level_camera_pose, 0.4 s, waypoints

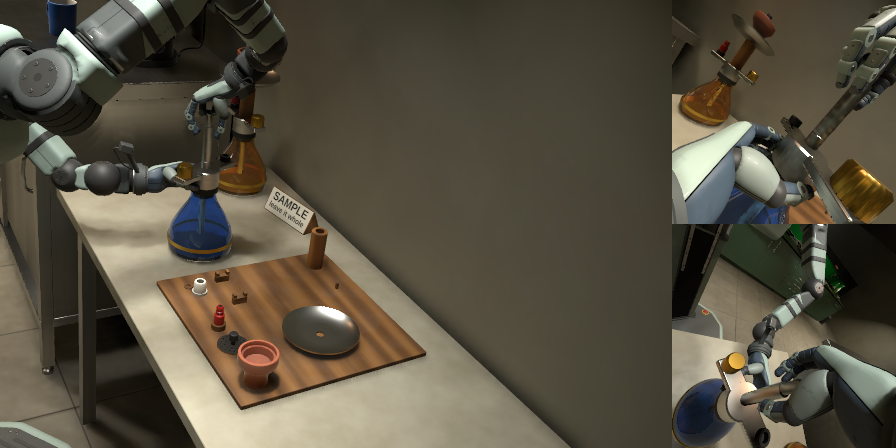R -172 565 1393, 0 100 1, -97 0 24, 32, tips 13 17 104, 20 60 105, 5 62 105, -8 34 55. L -171 678 1397, 92 0 -40, -40 1 -92, 50, tips 14 -6 104, 19 -69 105, 4 -69 105, -10 -67 102. Base. Camera 834, 7 46 88, 99 -15 0
R457641598500600501403500524032t500500500i500500500m500500500r500500500 L457670599592500460460501408050t500500500i500500500m500500500r500500500 B500500500

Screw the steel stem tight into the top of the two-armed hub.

R458641598500600500415500447024t500505500i500495500m500495500r500499500 L457671599592501460460500408035t501463490i498519497m500512497r500506499
